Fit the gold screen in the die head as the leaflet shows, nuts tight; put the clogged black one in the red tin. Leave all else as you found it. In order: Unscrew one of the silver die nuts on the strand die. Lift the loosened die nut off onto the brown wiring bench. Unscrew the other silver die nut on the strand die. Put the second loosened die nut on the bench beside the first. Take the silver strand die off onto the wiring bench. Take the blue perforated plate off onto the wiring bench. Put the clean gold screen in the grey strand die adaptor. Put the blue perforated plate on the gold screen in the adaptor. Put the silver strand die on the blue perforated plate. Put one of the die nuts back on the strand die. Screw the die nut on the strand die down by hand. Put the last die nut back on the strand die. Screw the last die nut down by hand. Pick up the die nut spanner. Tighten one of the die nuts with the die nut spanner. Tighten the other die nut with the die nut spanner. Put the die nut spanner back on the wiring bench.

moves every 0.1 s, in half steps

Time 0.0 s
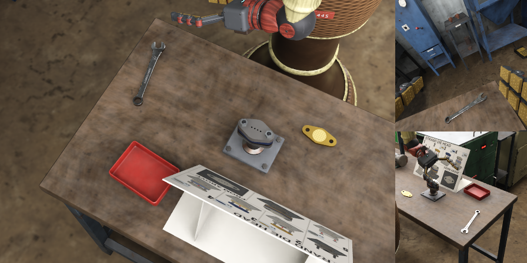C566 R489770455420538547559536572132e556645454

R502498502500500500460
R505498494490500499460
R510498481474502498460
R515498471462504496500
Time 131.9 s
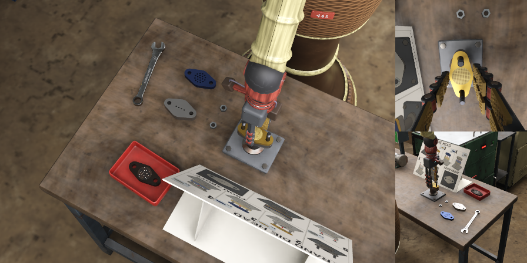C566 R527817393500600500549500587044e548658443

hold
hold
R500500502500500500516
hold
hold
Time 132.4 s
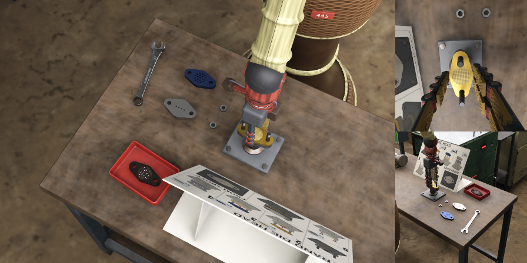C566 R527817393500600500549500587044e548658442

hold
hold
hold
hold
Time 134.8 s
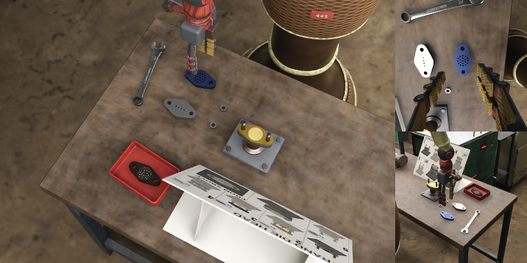C566 R493811443500600498549501587060e527649473

R501568508
R502550502
R502526500
R502508502
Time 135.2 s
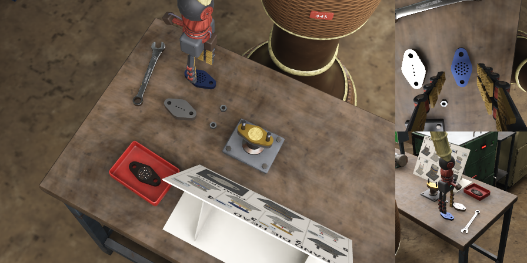C566 R492824444501600500549499587060e522658469

hold
hold
hold
R502514500500500500503
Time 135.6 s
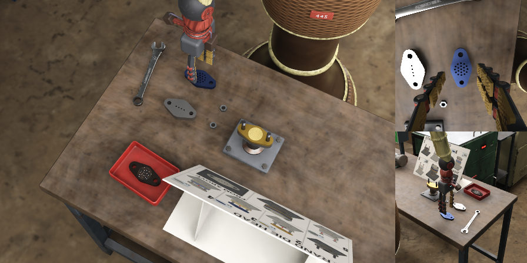C566 R492824445500600500549500587060e522658469

R504532500
R504544500
R502540500
R504530502
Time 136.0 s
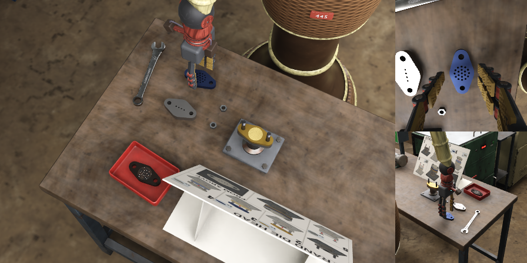C566 R492832444501600501549499587063e519665466

R504520502
R504510502
hold
hold
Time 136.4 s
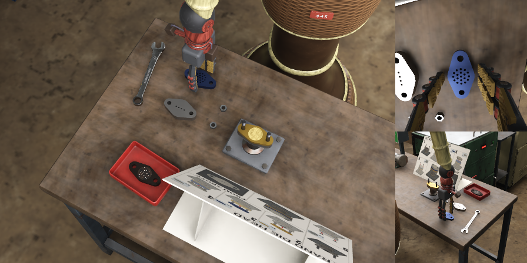C566 R493836445500600500549499587063e518667465

hold
hold
R502496502500500500473
hold
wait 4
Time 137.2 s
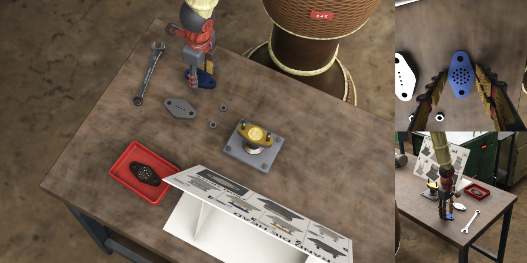C566 R493836445500600500549499587055e518667466

hold
hold
R502492502
R502474502
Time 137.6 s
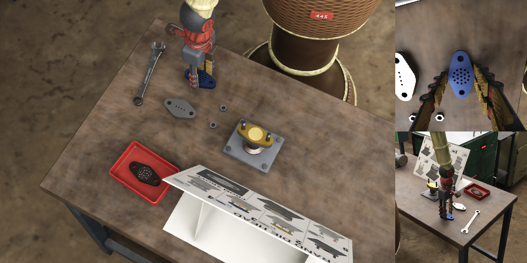C566 R493835445500600500549499587048e518667466

R500452500
R500424500
R502406500
R502396502
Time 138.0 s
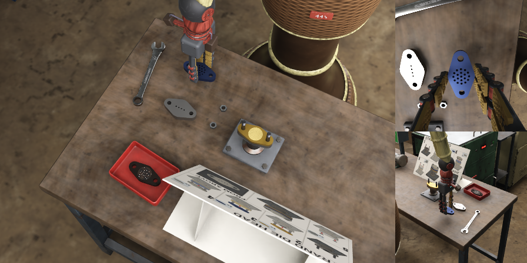C566 R493825444500600500549500587048e523656470

R504398498
R512406483
R526418462
R542448436500500500500
